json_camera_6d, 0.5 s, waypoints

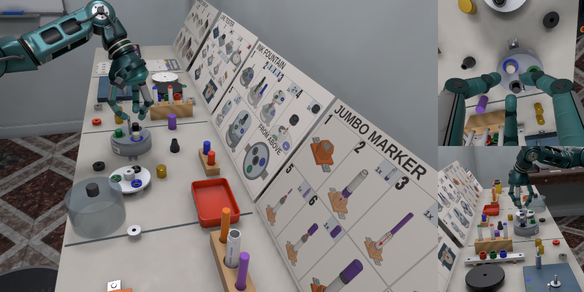R -231 -91 840, -5 84 55, -88 -29 37, 34, tips 0 -26 152, 21 12 153, -22 13 152. Camera 1361, 4 -83 -55
{"arm": {"position": [-0.231, -0.091, 0.840], "rotation": [-0.474, 0.465, -0.748, -0.880, -0.293, 0.375], "gripper": 0.034, "thumb": [0.000, -0.026, 0.152], "index": [0.021, 0.012, 0.153], "middle": [-0.022, 0.013, 0.152]}}

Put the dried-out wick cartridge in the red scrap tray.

{"arm": {"position": [-0.233, -0.036, 0.876], "rotation": [-0.474, 0.470, -0.745, -0.880, -0.291, 0.376], "gripper": 0.034, "thumb": [0.000, -0.026, 0.152], "index": [0.022, 0.012, 0.153], "middle": [-0.022, 0.013, 0.153]}}
